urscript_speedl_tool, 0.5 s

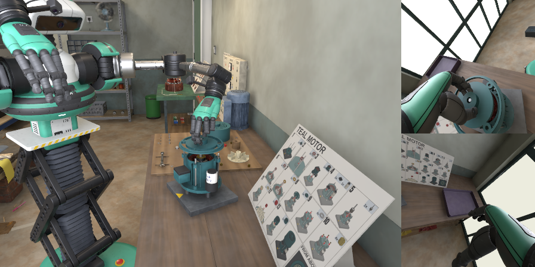R -311 115 552, 0 100 0, 80 0 -60, 96, tips 15 -12 123, 21 106 124, 4 106 125, -13 107 122, -28 104 102. L 2 324 824, -1 100 1, 44 0 90, 31, tips 15 -23 124, 23 -68 126, 6 -70 125, -10 -43 56, -22 -41 51. Base. Camera 539, 0 35 94, 100 0 0

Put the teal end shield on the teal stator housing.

speedl(in_tool([0.000, 0.000, 0.000, 0.00, 0.00, 0.00]), a=5) # right
rq_move(0) # right
set_thumb([0.000, 0.000, 0.000]) # right
set_index([0.000, 0.000, 0.000]) # right
set_middle([0.000, 0.000, 0.000]) # right
set_ring([0.000, 0.000, 0.000]) # right
set_little([0.000, 0.000, 0.000]) # right
speedl(in_tool([0.001, -0.002, 0.011, -0.01, 0.03, 0.02]), a=5) # left
rq_move(211) # left
set_thumb([0.000, 0.000, 0.000]) # left
set_index([0.000, 0.000, 0.000]) # left
set_middle([0.000, 0.000, 0.000]) # left
set_ring([0.000, 0.000, 0.000]) # left
set_little([0.000, 0.000, 0.000]) # left
set_base([0.000, 0.000, 0.000])
